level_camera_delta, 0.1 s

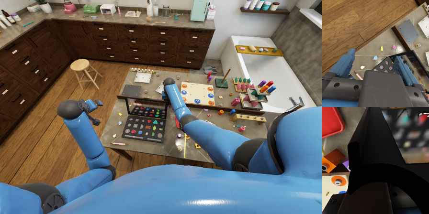R 55 788 541, 0 100 -1, -100 0 1, 34. L -383 558 343, -21 83 52, 81 -15 56, 94. Base. Camera 864, 0 84 54, 100 0 0

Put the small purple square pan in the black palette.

R501520500500500500500 L500500500 B500500500
